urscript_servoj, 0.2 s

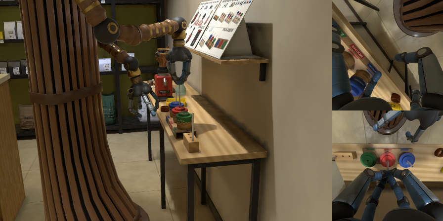R joints -42 25 -33 76 13 -97 -11, 355 320 256, 0 0 -100, 8 100 0, 1, tips 0 -10 177, 10 0 178, 0 11 177, -10 0 177. L joints -1 -49 1 107 -8 -44 55, 173 283 69, 25 11 -96, -61 -76 -24, 60, tips 0 40 171, 146 0 157, 0 -39 171, -143 0 160. Torso joints 741. Base. Camera 1163 -1161 578, -50 82 -27, 86 51 -2
servoj([-0.7272, 0.4341, -0.5748, 1.3287, 0.2308, -1.6931, -0.1997]) # right
rq_move(254) # right
set_thumb([0.000, -0.010, 0.177]) # right
set_index([0.010, 0.000, 0.178]) # right
set_middle([0.000, 0.011, 0.177]) # right
set_ring([-0.010, 0.000, 0.177]) # right
servoj([-0.0138, -0.8488, 0.0221, 1.8698, -0.1356, -0.7729, 0.9633]) # left
rq_move(177) # left
set_thumb([0.000, 0.040, 0.171]) # left
set_index([0.146, 0.000, 0.157]) # left
set_middle([0.000, -0.039, 0.171]) # left
set_ring([-0.143, 0.000, 0.160]) # left
set_torso([0.741])
set_base([0.000, 0.000, 0.0000])

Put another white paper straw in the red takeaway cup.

servoj([-0.7320, 0.4339, -0.5757, 1.2851, 0.2300, -1.6503, -0.2038]) # right
rq_move(255) # right
set_thumb([0.000, 0.006, 0.167]) # right
set_index([-0.017, 0.000, 0.159]) # right
set_middle([0.000, -0.013, 0.160]) # right
set_ring([0.016, 0.000, 0.159]) # right
set_index([0.146, 0.000, 0.158]) # left
set_ring([-0.147, 0.000, 0.156]) # left
set_base([0.000, 0.000, 0.0001])
